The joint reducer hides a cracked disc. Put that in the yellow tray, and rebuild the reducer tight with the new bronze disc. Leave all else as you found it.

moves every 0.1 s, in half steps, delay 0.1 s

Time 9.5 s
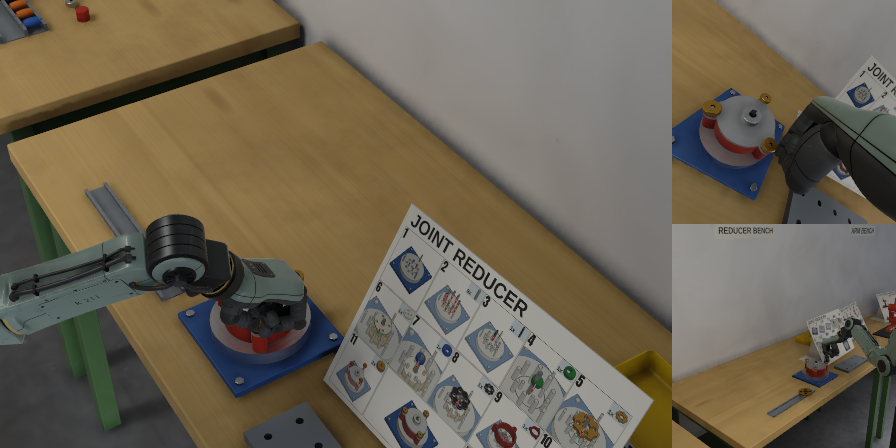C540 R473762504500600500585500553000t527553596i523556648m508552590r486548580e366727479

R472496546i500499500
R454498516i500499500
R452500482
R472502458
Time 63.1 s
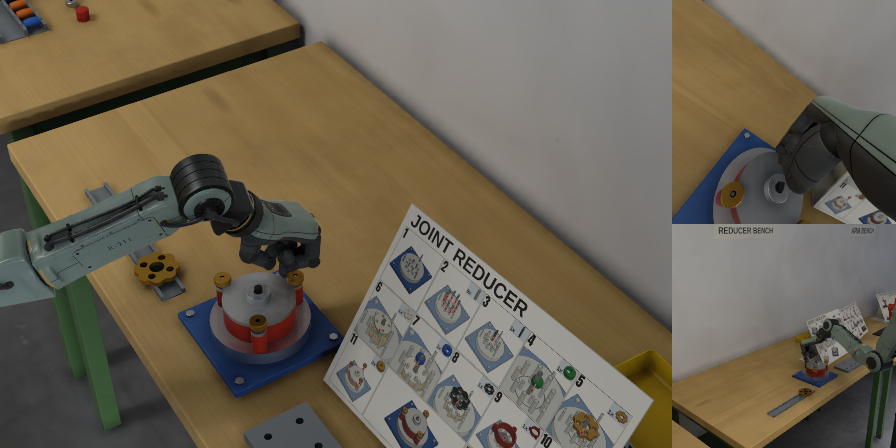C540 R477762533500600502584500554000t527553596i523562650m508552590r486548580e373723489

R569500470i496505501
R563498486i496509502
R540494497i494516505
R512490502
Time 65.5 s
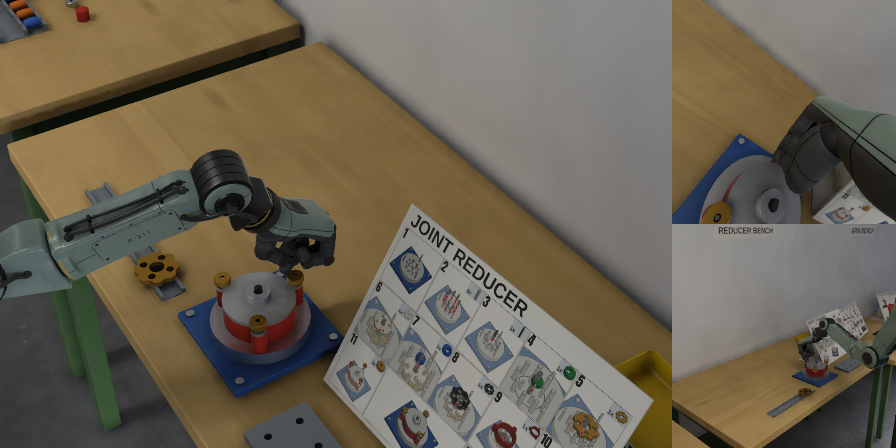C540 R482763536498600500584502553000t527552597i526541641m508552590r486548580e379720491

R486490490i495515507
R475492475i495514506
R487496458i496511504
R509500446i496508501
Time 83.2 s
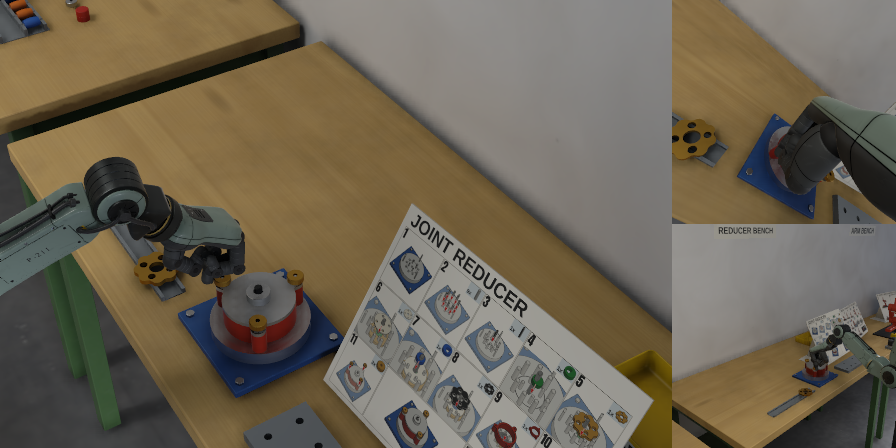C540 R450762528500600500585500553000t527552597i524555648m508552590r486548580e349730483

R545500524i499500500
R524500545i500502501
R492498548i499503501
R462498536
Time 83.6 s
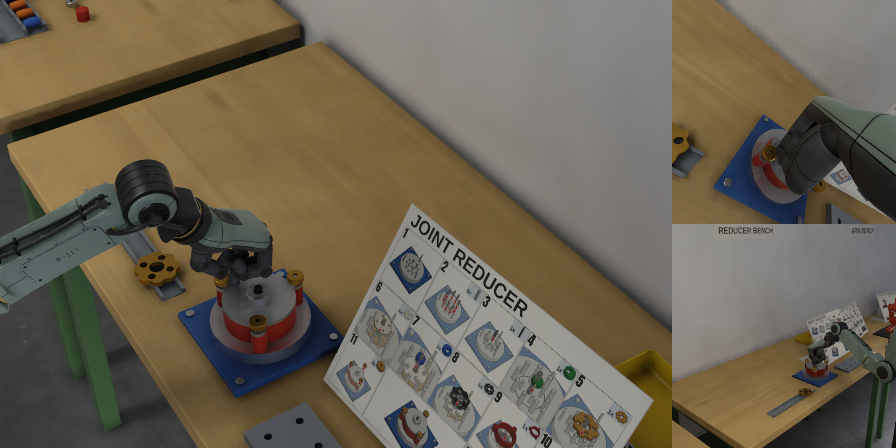C540 R460762530499600500585501553000t527552597i523556649m508552590r486548580e358728486

R450498507
R453502478
R476502457
R505502444i501494498
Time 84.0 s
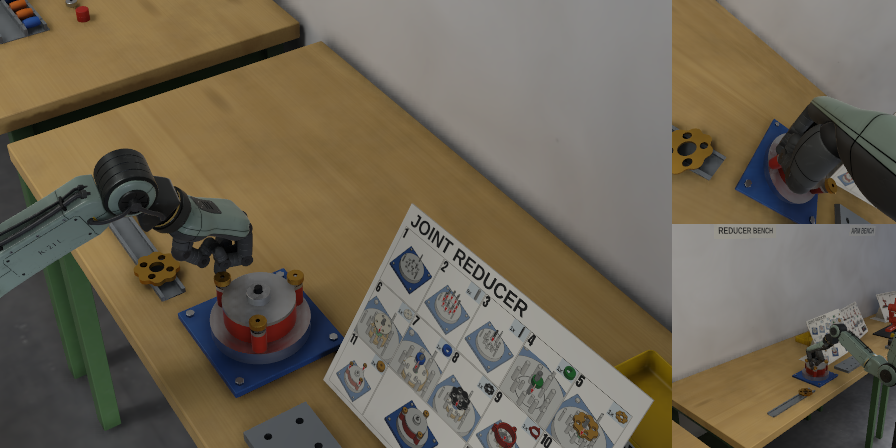C540 R451762533500600500585500553000t527553596i522562650m508552590r486548580e351730485

R539500450i500495498
R555500481500502500500
R547500518i500501500
R526500547i500501500
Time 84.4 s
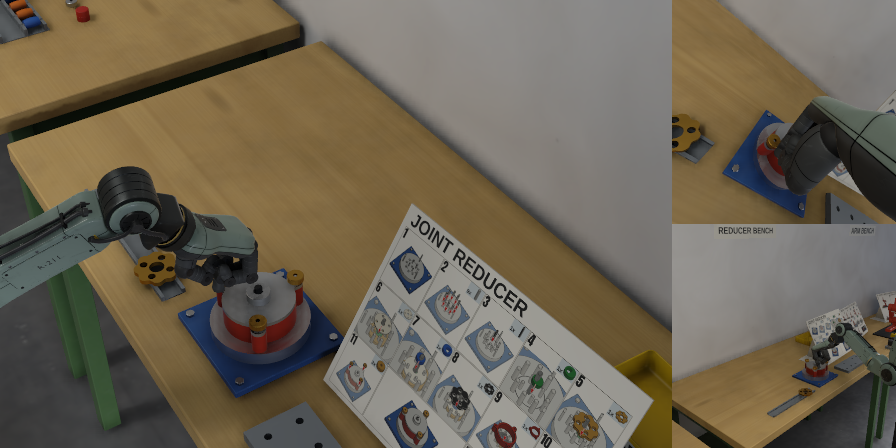C540 R456762525500600500585500553000t527552597i524554648m508552590r486548580e354729484

R492498550i500502501
R462498538
R450500508i499502501
R451500480i500499500
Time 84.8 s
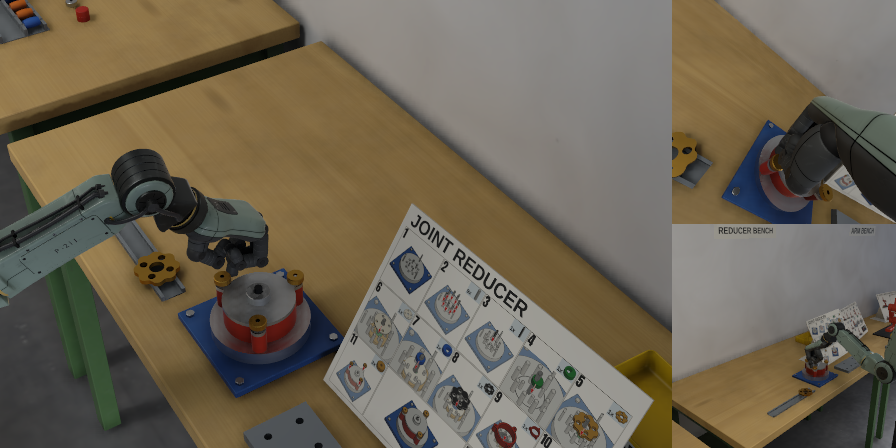C540 R456761534500600499585500552000t527552597i523559650m508552590r486548580e356729486

R476502457i500496499
R505502446i500495498
R535502450i500494498
R556500461i500497499
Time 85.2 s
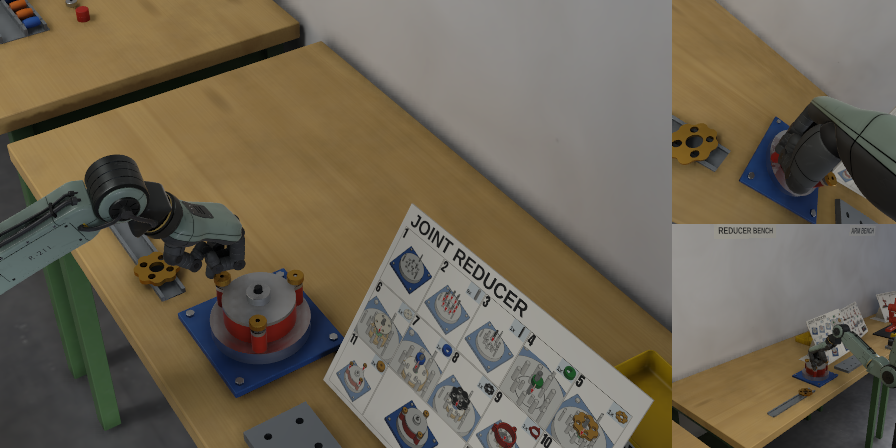C540 R449761530500600500584500554000t527553596i524556648m508552590r486548580e349730484

R541500486i499502501
R516502503i499501501
R498500508i499503501
hold
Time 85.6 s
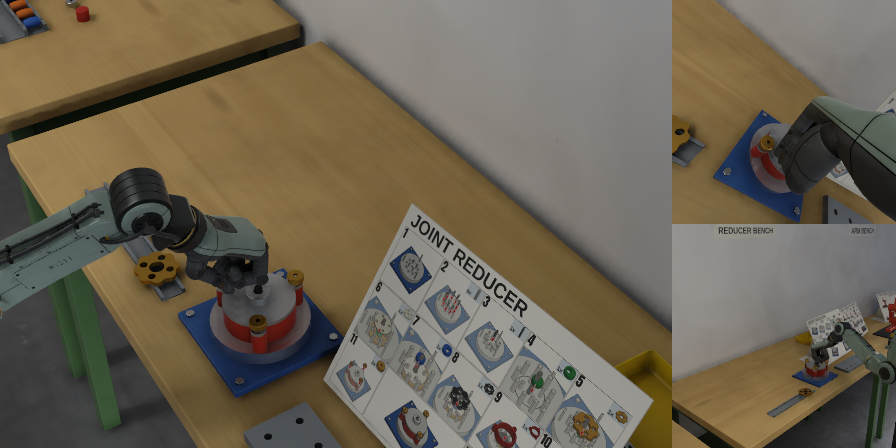C540 R458762525499600500585501553000t527553596i524554648m508552590r486548580e355729484

R498498498i500502501
hold
R507502512
R516502533
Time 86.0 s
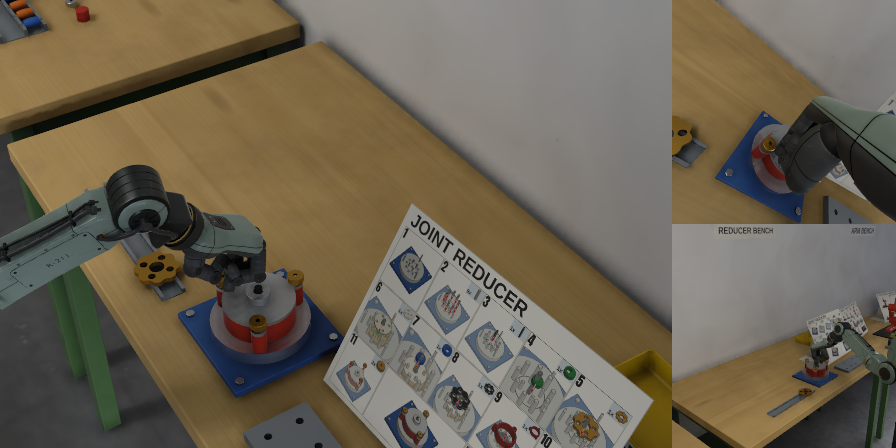C540 R457761525500600500585500552000t527553596i523558649m508552590r486548580e355729484

R508500542i500499500
R480500541
R461498520
R450500491
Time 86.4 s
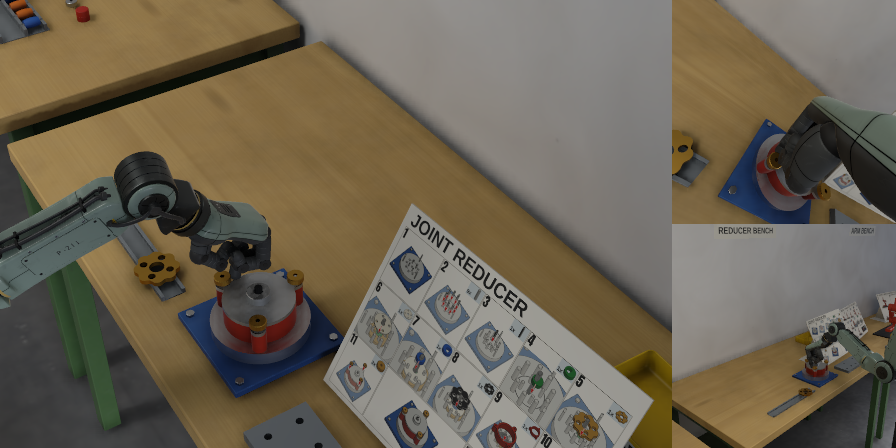C540 R458762533500600499585501552000t527553596i523559649m508552590r486548580e356728486

R460500468
R485502447i500493498
R521500445i500494498
R552500461i499500500
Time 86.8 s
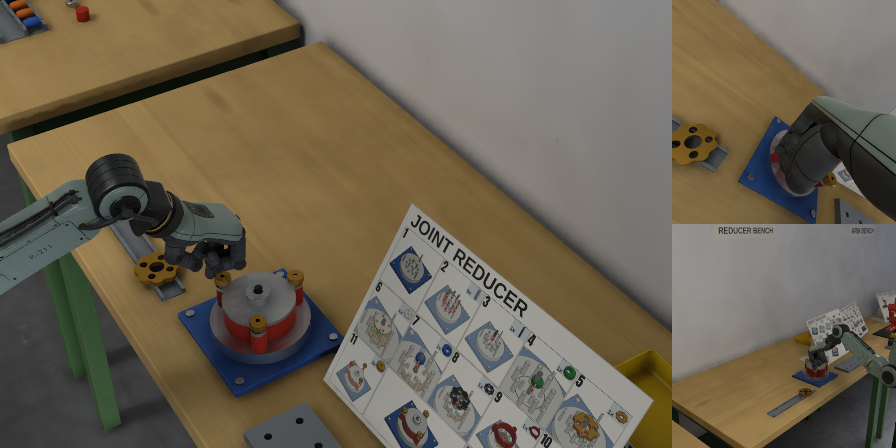C540 R449762530500600500585500553000t527553596i524555648m508552590r486548580e349730484

R554502497i499502501
R538502534i499502501
R508498550i500501500
R476496543
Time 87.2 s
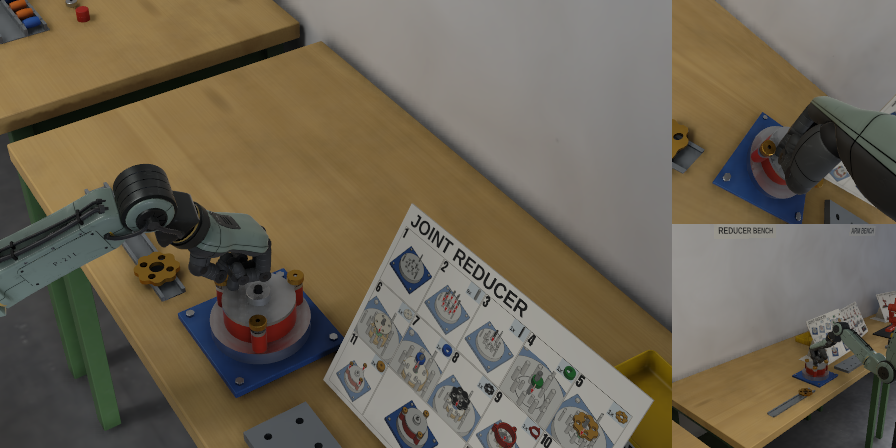C540 R459762526499600500585501553000t527552597i523556648m508552590r486548580e357728485

R459498520i500499500
R452500490i500502501
R464502466i500499500
R487504447
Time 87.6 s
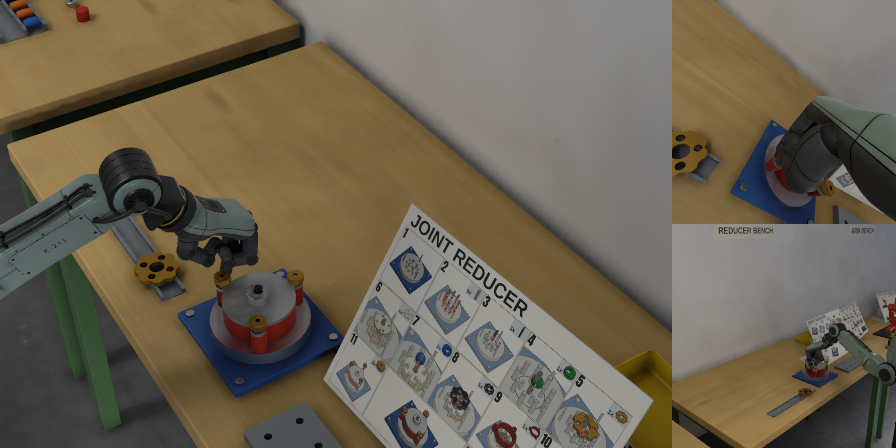C540 R453761534500600500585500553000t527553596i522566651m508552590r486548580e352729485

R517504443i500491498
R549504449i500488497
R564506461i499487496
R565504482i498487496
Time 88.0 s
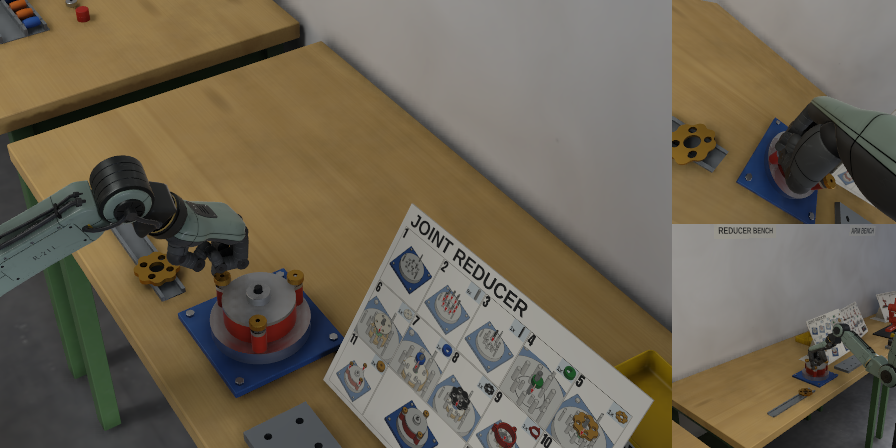C540 R451761532499600502583500556000t527553596i526565651m508552590r486548580e352729484

R547502491i499491496
R497502510i501486495
R457498522i501493497
R438496509i500494498
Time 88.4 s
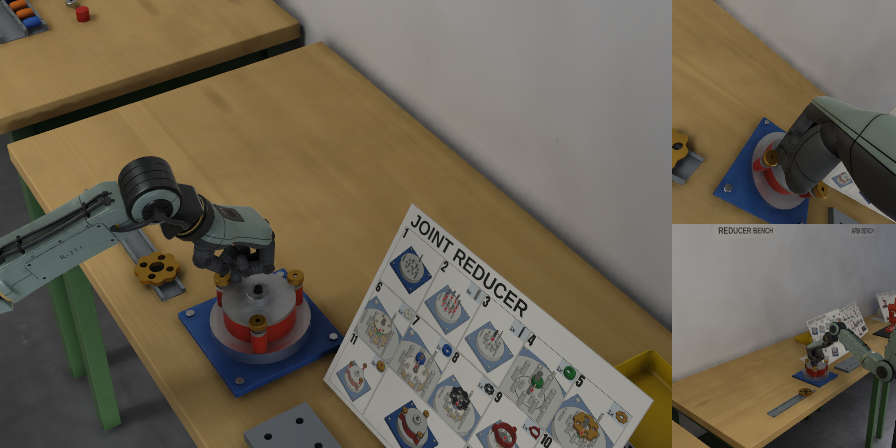C540 R460762531499600500585500552000t527552597i523556648m508552590r486548580e357728486

R447500480i501491497
R481504445i501488496
R521500443i501494498
R548500466i500496498
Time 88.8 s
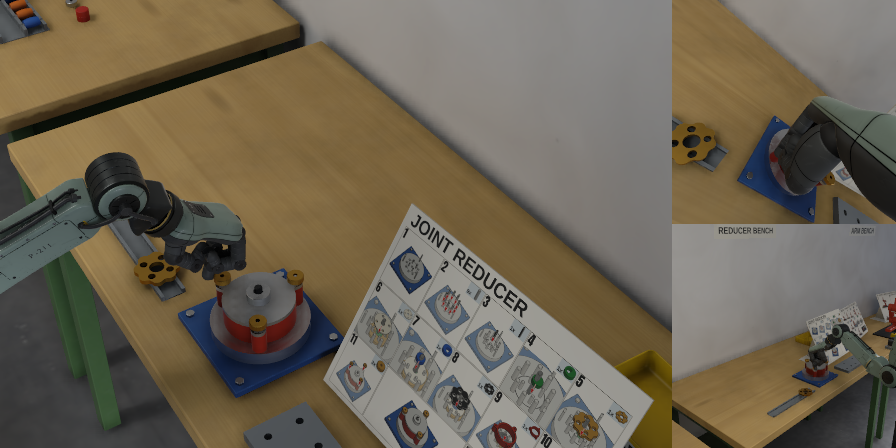C540 R450761530500600499585500553000t527552597i524553648m508552590r486548580e349730484

R544502492i499501500
R522500501i499506502
R502498500
hold
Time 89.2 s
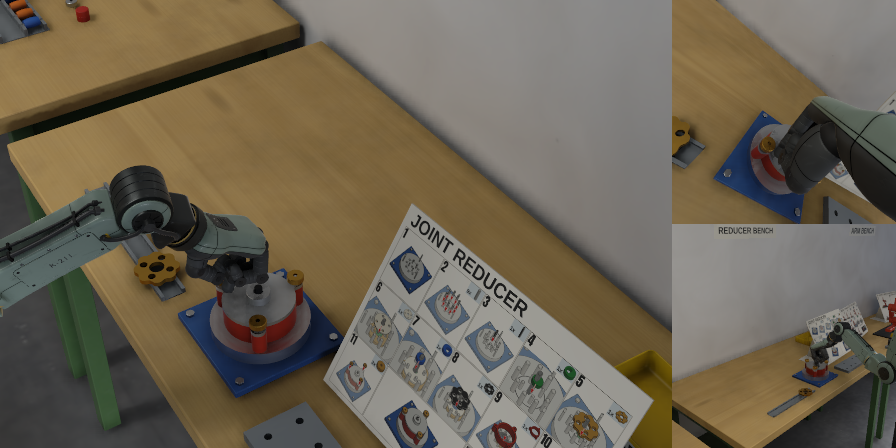C540 R458762525499600500585501553000t527552597i524553647m508552590r486548580e355729484

hold
hold
hold
R500500504
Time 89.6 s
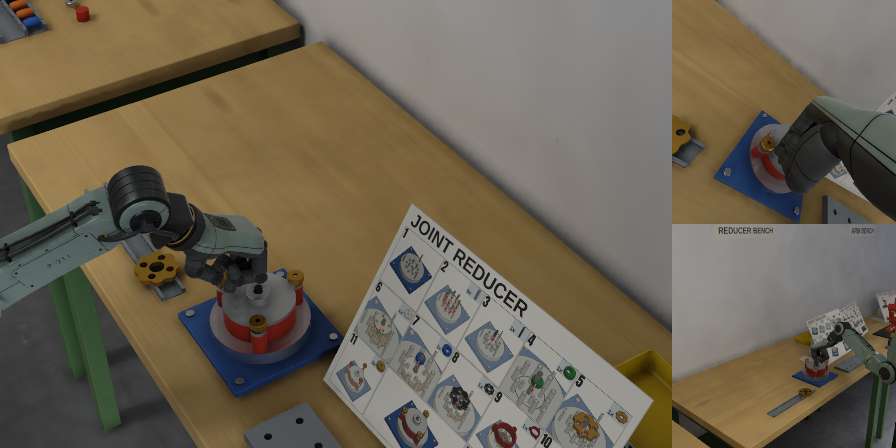C540 R458761525500600500585500553000t527553596i523557649m508552590r486548580e355729484

R500500500
hold
hold
hold
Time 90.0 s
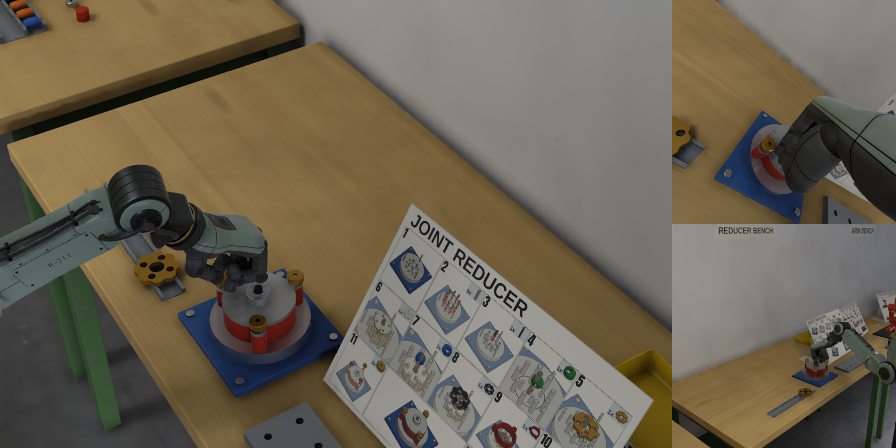C540 R458761525500600500585500553000t527553596i523557649m508552590r486548580e355729484

R509500526
R512500549
R491500550i500503501
R466502538
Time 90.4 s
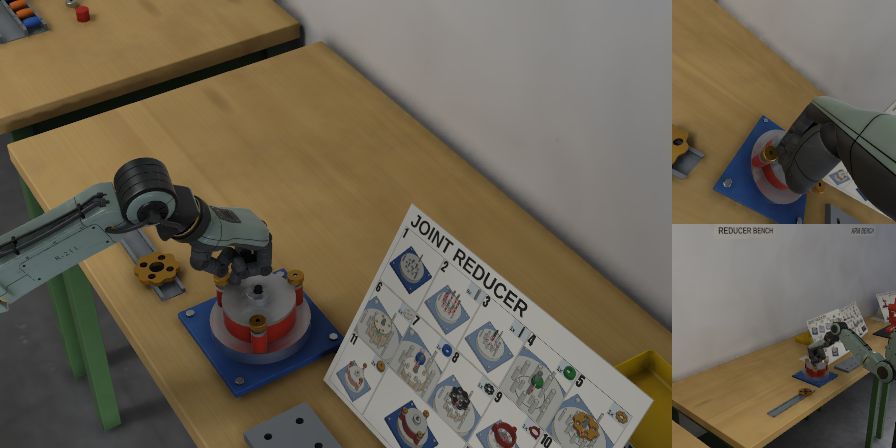C540 R459761530500600500585500552000t527553596i523558649m508552590r486548580e358728486

R454500508i500497499
R455498478
R478498457i500498499
R507502448
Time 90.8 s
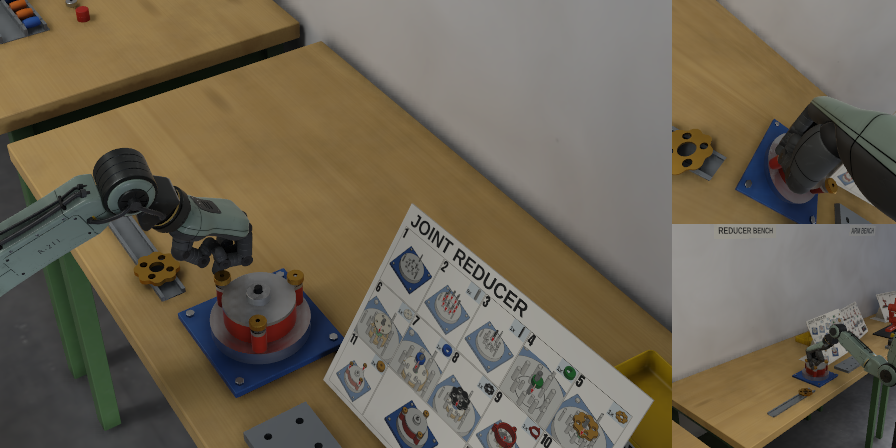C540 R451761533500600500585500553000t527553596i523559649m508552590r486548580e351730485

R536500460i500500501
R553500487
R547502520i499504502
R530502546i498507504
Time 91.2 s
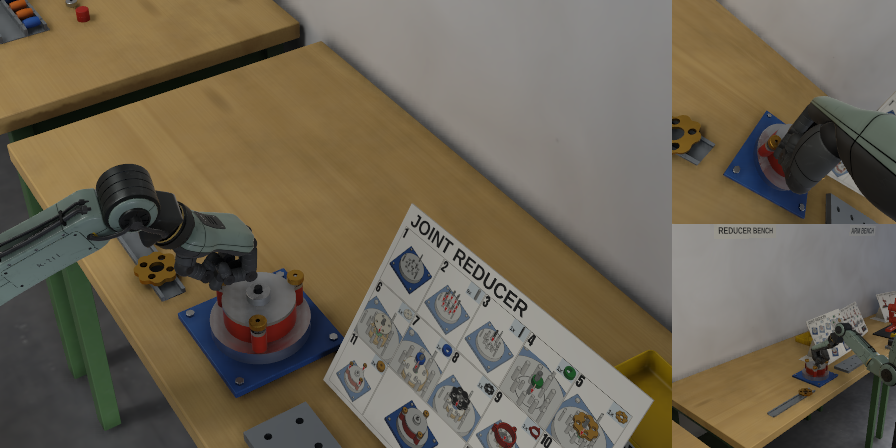C540 R454761526500600500585500553000t527553596i525550645m508552590r486548580e353729484

R497500554i498509504
R466502548i499505502
R451498514i499504501
R453498478i500503501
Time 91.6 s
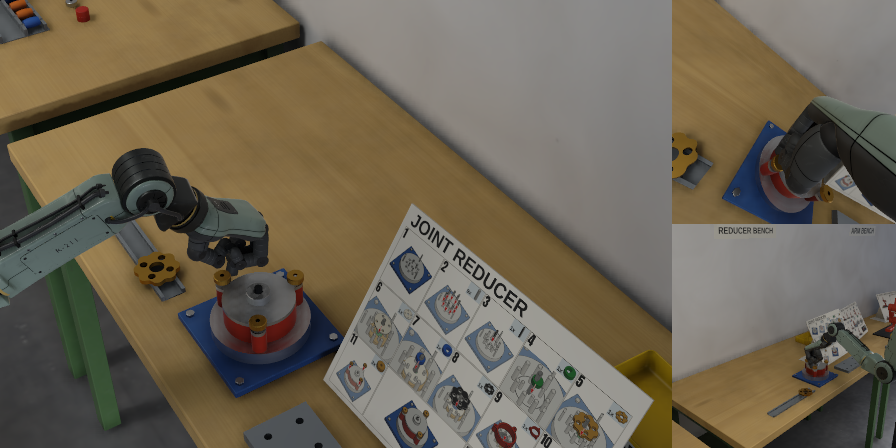C540 R456762535500600499585501553000t527553596i523558649m508552590r486548580e356729487

R480500455i500499500
R509502450i500499500
R540502456i500497499
R555500477i499503501
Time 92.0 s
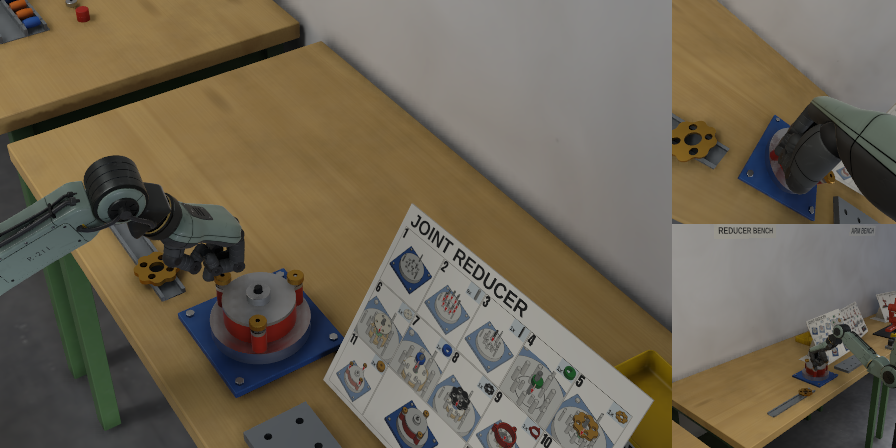C540 R450762529500600500585500553000t527553596i524554648m508552590r486548580e349730483

R542500494
Ri499505501
Ri500501500
hold
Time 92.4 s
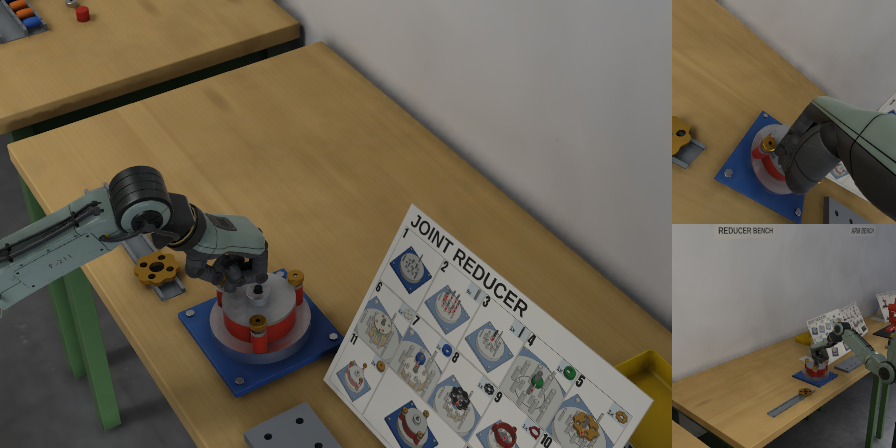C540 R458762526499600500585501553000t527552597i523557649m508552590r486548580e355729484

Ri500502501
hold
R502500500
Ri499500500
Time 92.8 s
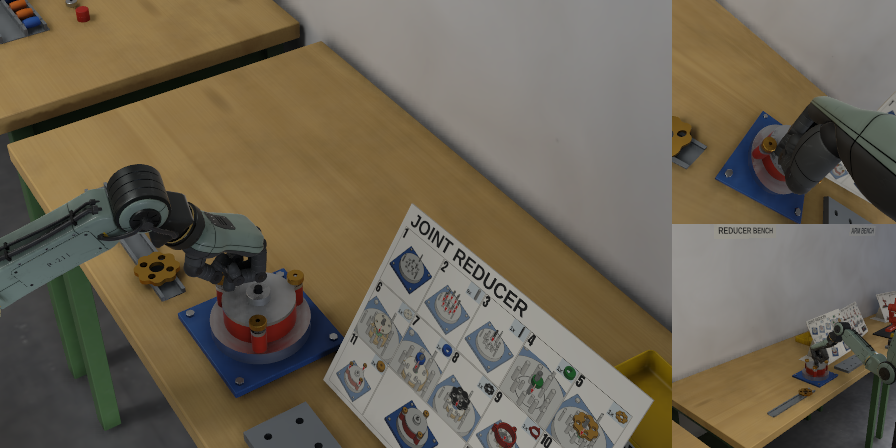C540 R457761526500600500585500553000t527552597i523557649m508552590r486548580e355729484

hold
hold
R500500498
hold
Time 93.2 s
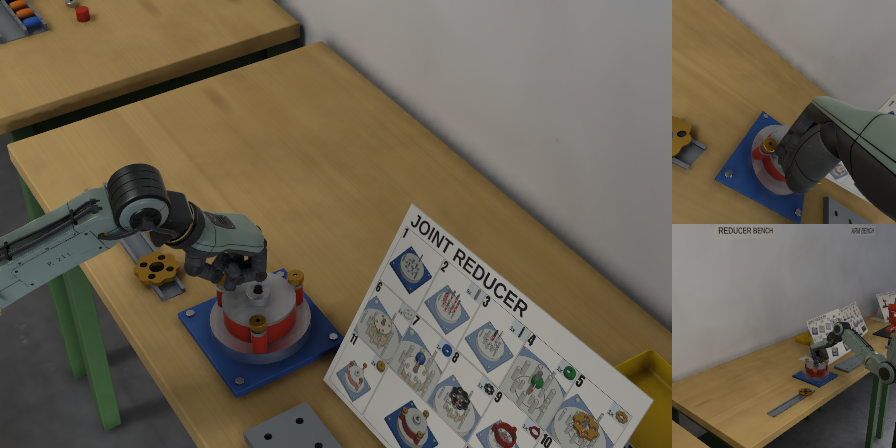C540 R457761526500600500585500553000t527553597i523558649m508552590r486548580e355729484

R505500512
R514500533
R506500542
R482500543
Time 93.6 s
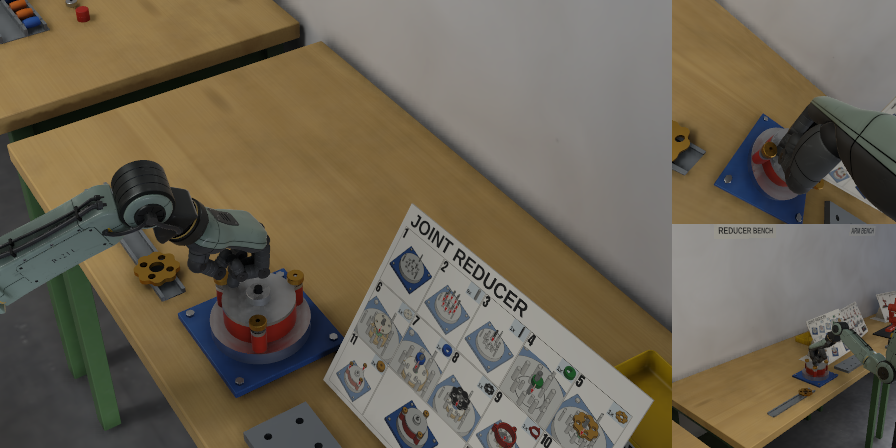C540 R459761529500600500585500552000t527553597i523558649m508552590r486548580e357728485

R463498526i500499500
R452498498
R461500472
R482502453
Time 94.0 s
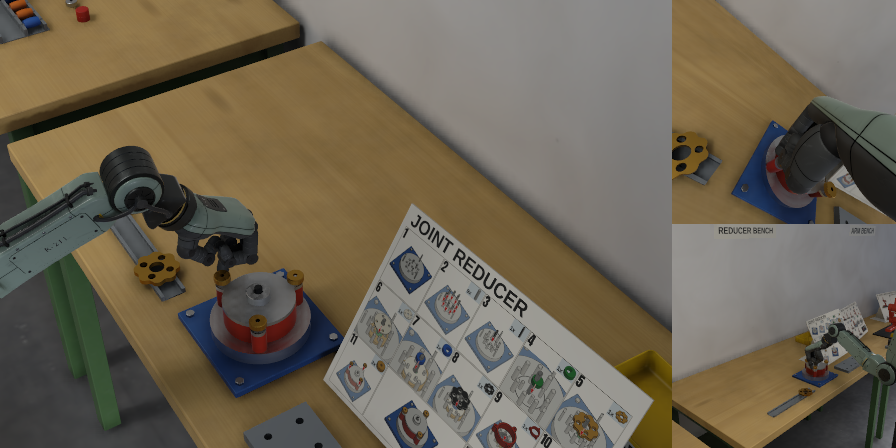C540 R452761534500600499585500553000t527553596i523559649m508552590r486548580e352729485

R513500451i500499500
R540500466
R547498480i499503501
R535494490
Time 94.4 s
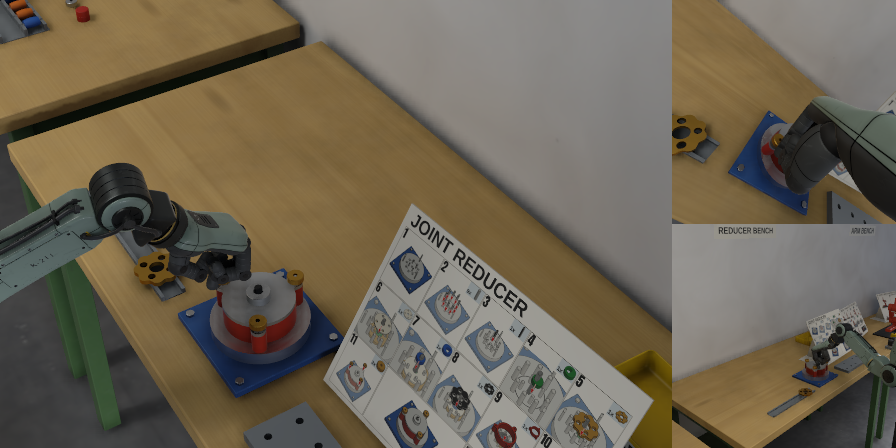C540 R453761525500600500585500553000t527552597i524554648m508552590r486548580e351730483

R518484495i500502501
R506472498
R502470498
R500478498
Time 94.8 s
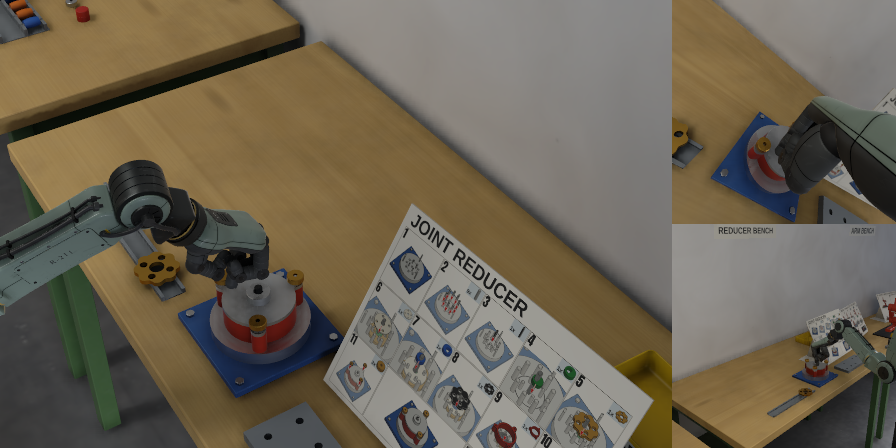C540 R458758524500600500585500553000t527553596i523558649m508552590r486548580e356729484

R500484500
R500486500
R500488500
hold
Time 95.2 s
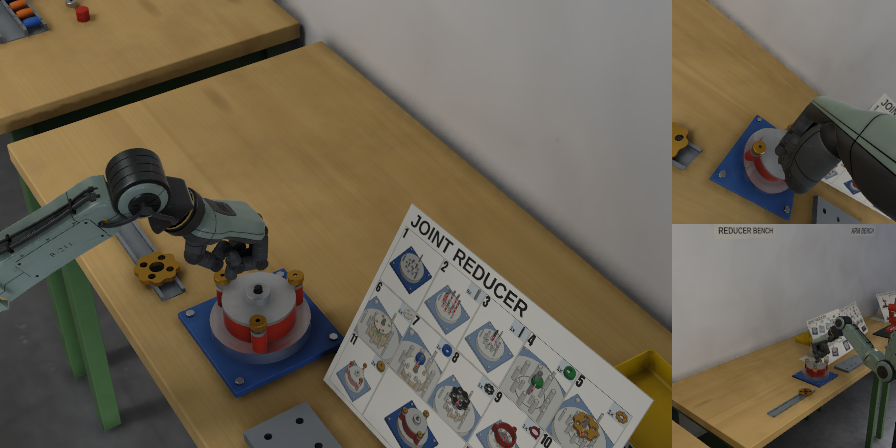C540 R458754524500600500585500553000t527553596i523558649m508552590r486548580e358728485

hold
hold
Rt500501503i499503501
Rt499498521i497519504
R500500500t496478545i496543504
